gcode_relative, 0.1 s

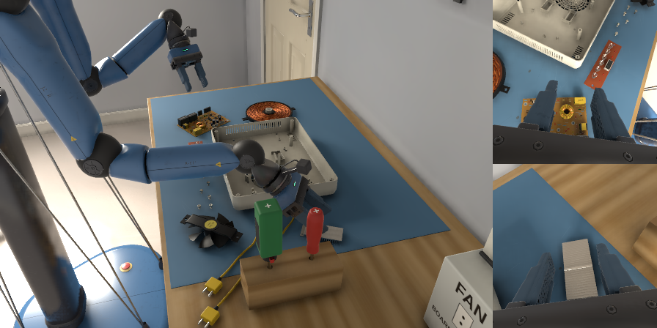R 633 -397 47, 67 -38 -64, -50 -87 -1, 56. L 437 172 158, 21 -66 -72, -95 -30 0, 45. Base. Camera 322 -1040 690, 18 80 -57, 97 -24 -3

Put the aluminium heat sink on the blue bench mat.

T1 G91 G1 X0.3 Y0.0 Z22.1
